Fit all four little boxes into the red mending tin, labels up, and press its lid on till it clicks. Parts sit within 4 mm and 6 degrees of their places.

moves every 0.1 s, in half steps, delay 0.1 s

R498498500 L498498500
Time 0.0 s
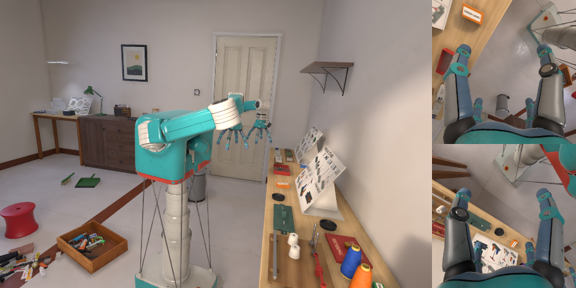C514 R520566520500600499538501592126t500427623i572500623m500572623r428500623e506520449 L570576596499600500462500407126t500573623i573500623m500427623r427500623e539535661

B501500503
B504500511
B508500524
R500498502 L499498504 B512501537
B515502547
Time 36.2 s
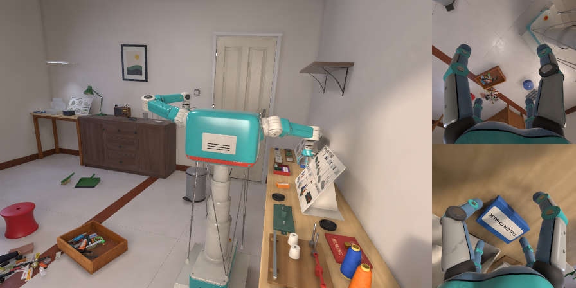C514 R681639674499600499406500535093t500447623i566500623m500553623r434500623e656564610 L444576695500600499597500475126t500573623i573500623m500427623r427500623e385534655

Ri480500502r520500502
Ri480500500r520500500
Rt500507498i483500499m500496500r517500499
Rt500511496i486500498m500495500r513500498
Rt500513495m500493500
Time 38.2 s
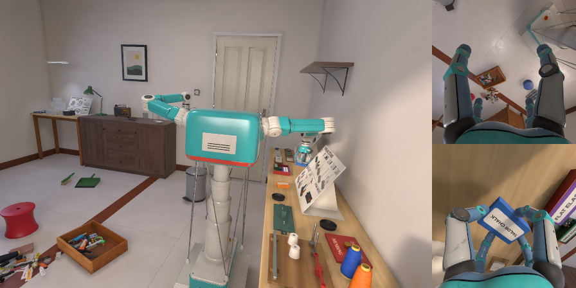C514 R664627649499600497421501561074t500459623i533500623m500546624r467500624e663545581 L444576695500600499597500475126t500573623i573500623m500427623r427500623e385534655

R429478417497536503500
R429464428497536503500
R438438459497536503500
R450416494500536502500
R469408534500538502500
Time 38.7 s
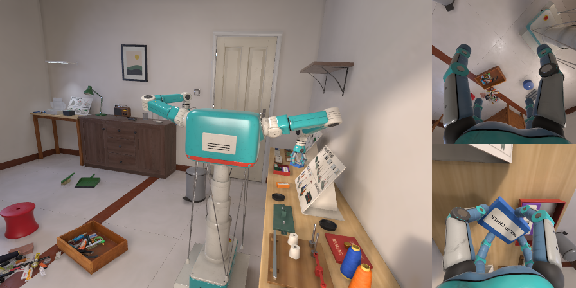C514 R644618626496600496449502586074t500459623i533500623m500546624r467500624e660531566 L444576695500600499597500475126t500573623i573500623m500427623r427500623e385534655

R488414561497536503500
R486426577497536505500
R473446578497536503500
R456500549500536502500
R441556515500536502500e508534537
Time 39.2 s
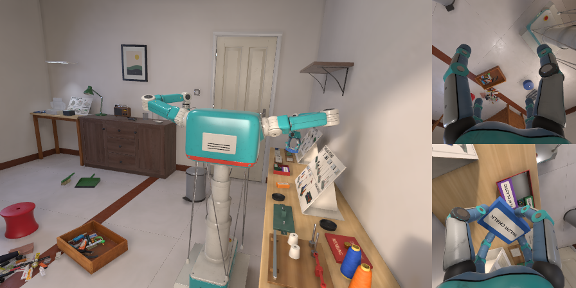C514 R639599640493600495479503598074t500459623i533500623m500546624r467500624e662534575 L444576695500600500597500475126t500573623i573500623m500427623r427500623e385534655

R439584490499536504500e505532524
R443590478500536502500e505534514
R448590475500534502500e503540515
R452582478500530502500
R465562483500520502500
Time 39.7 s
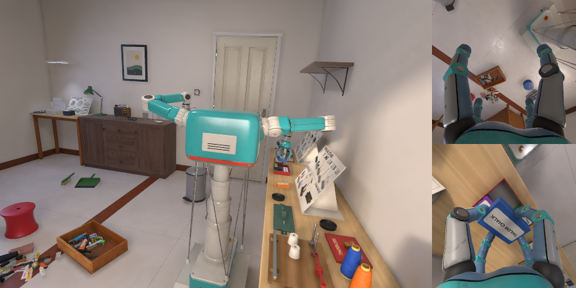C514 R622619640490599497515505599074t500459623i533500623m500546624r467500624e663544582 L444576695500600499597500475126t500573623i573500623m500427623r427500623e385534655

R480540489
R493520494
R499504498
hold
hold
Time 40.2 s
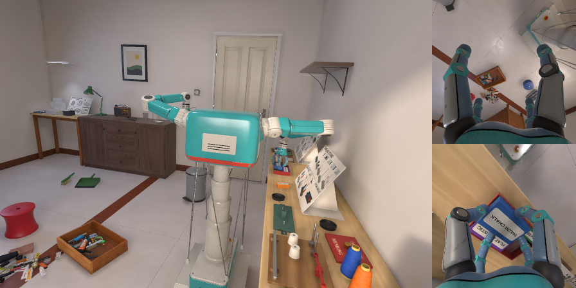C514 R617629638489599498524505597074t500459623i533500623m500546624r467500624e663550584 L444576695500600499597500475126t500573623i573500623m500427623r427500623e385534655

hold
R502496500
R504496501498500501500
R504498501495500503500
R502504500
R500508498
R500508498
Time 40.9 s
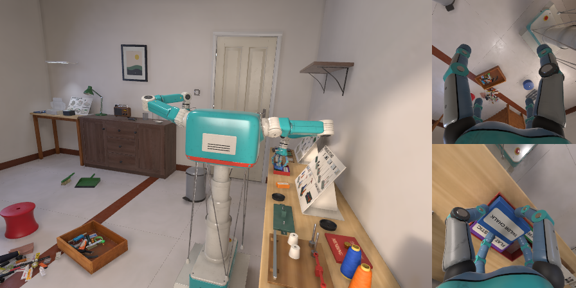C514 R618630638488599495524507597074t500459623i533500623m500546624r467500624e663551585 L444576695500600499597500475126t500573623i573500623m500427623r427500623e385534655

R502508499
R504504499
R505500497499500496500
R499500498497500487500
R494500501496498483500
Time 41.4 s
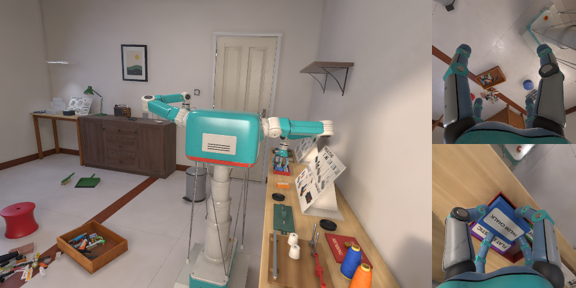C514 R619632638489599495524507597074t500459623i533500623m500546624r467500624e663552585 L444576695500600499597500475126t500573623i573500623m500427623r427500623e385534655

R495500505496498489500
R499500506501500496500
R500502500507500497500
R499504496511500496500
R497504493509500498500
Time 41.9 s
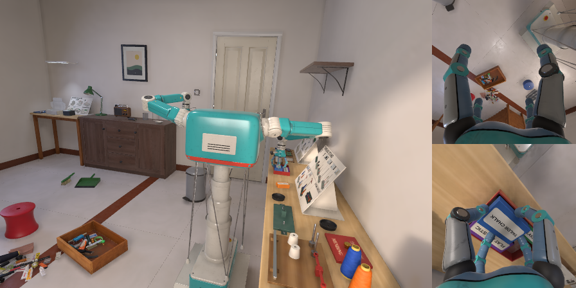C514 R618633639498600495524505597074t500459623i533500623m500546624r467500624e663555589 L444576695500600499597500475126t500573623i573500623m500427623r427500623e385534655

R497502493504500499500
R497502495
R499504498
hold
R498500500
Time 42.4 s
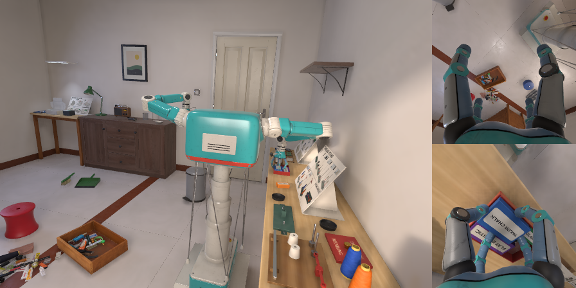C514 R618635638499600500524501597074t500459623i533500623m500546624r467500624e663555587 L444576695500600499597500475126t500573623i573500623m500427623r427500623e385534655

hold
R500498498
hold
hold
Rt500484500i511500500m500511500r489500500
Rt500473498i515500500m500517499r485500500
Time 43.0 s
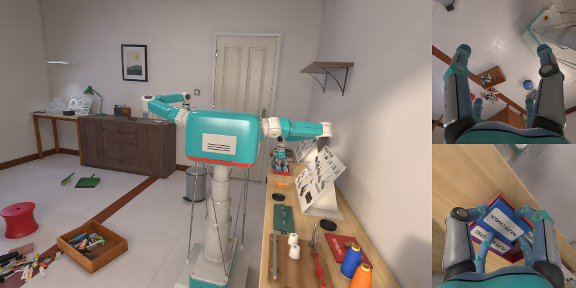C514 R617635638499600500524501597074t500459623i533500623m500546624r467500624e663555587 L444576695500600499597500475126t500573623i573500623m500427623r427500623e385534655

Rt500469494i515500499m500520497r485500499
Rt500491498i505500500m500512498r495500500
Rt500507502i498500500m500499500r502500500
Rt500513503i495500500m500493501r505500500
Rt500510502m500492501
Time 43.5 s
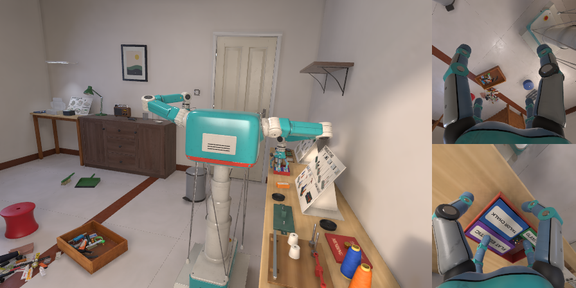C514 R618635638499600500524501597117t500433620i546500623m500563622r454500623e663555587 L444576695500600499597500475126t500573623i573500623m500427623r427500623e385534655

hold
hold
hold
R498480500
R496460501500502500500
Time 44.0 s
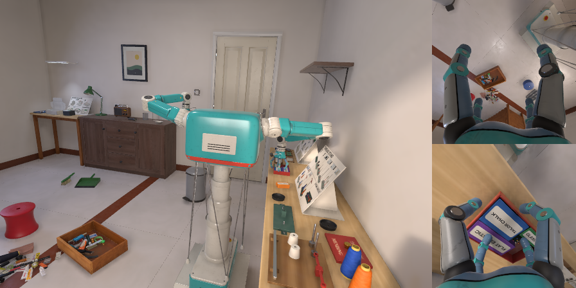C514 R617634638499600499524501597097t500445623i542500623m500555623r458500623e663555587 L444576695500600499597500475126t500573623i573500623m500427623r427500623e385534655

R487438503500512500500
R474426506500522500500
R451428515500528500500
R429436520500530500500
R425446521500530502500
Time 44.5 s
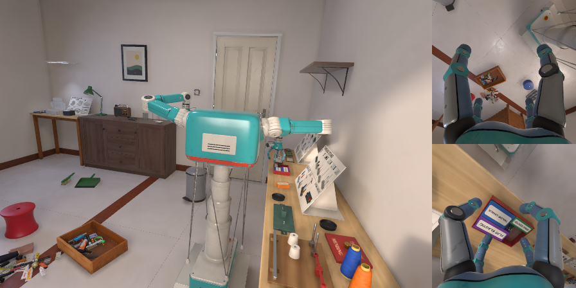C514 R609618640499600500540500592097t500445623i542500623m500555623r458500623e663550590 L444576695500600500597500475126t500573623i573500623m500427623r427500623e385534655

R430452518498528501500
R445462514498522500500
R463474510500516500500
R483488504
hold
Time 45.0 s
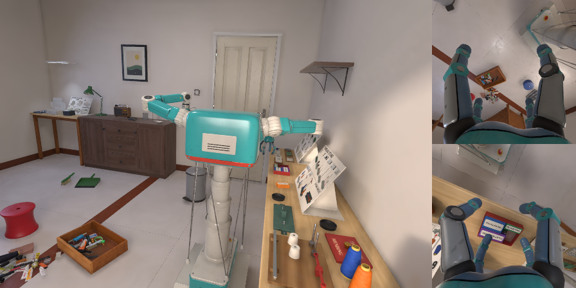C514 R595608644499600499557501582097t500445623i542500623m500555623r458500623e658553607 L444576695500600499597500475126t500573623i573500623m500427623r427500623e385534655

R500498498
hold
hold
B501500495
B502500486
B502500475
